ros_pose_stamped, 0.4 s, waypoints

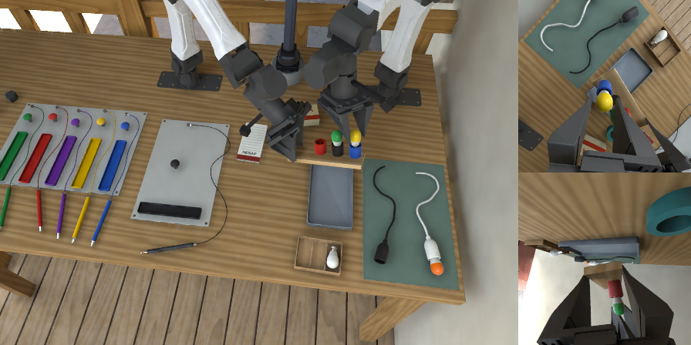R 347 48 77, 34 73 -60, -94 23 -26, 53. L 347 182 164, 30 17 -94, 54 -84 2, 37. Camera 913 58 897, -51 -9 -85, -13 99 -3
right_pose: {position: {x: 0.3465, y: 0.0481, z: 0.0766}, orientation: {x: -0.596, y: 0.666, z: 0.177, w: 0.411}}
right_gripper: {position: 0.0530}
left_pose: {position: {x: 0.3470, y: 0.1823, z: 0.1636}, orientation: {x: -0.944, y: -0.280, z: -0.169, w: 0.038}}
left_gripper: {position: 0.0371}

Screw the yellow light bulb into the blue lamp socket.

right_pose: {position: {x: 0.3467, y: 0.0479, z: 0.0766}, orientation: {x: -0.596, y: 0.667, z: 0.176, w: 0.411}}
right_gripper: {position: 0.0430}
left_pose: {position: {x: 0.3430, y: 0.1796, z: 0.1734}, orientation: {x: -0.766, y: -0.619, z: -0.167, w: -0.034}}
